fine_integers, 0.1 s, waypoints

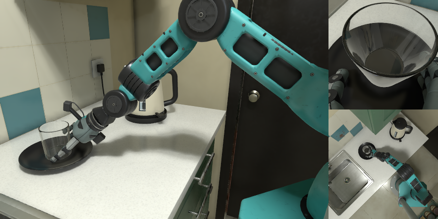R 472 542 38, 36 70 -62, 92 -38 11, 102, tips 0 -59 122, 19 58 123, 0 58 123, -19 58 123. Camera -192 488 373, 87 -34 -34, -36 -93 1
47216,54151,3787,-20519,-14540,-10876,10173,0,-5857,12180,1935,5796,12331,0,5796,12333,-1935,5816,12339

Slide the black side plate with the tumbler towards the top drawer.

47002,53808,2877,-20722,-14275,-10770,10202,0,-5829,12172,1935,5788,12339,0,5787,12342,-1935,5807,12347
